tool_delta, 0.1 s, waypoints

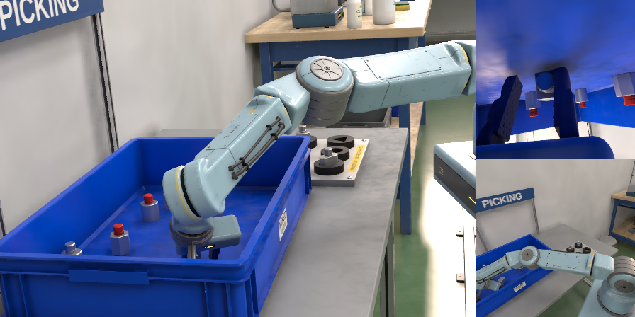R -124 518 1098, -16 82 55, -96 -1 -27, 35. Base. Camera 542, -2 30 95, 100 8 0

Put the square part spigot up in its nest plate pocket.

R499500501500501501465 B500500500
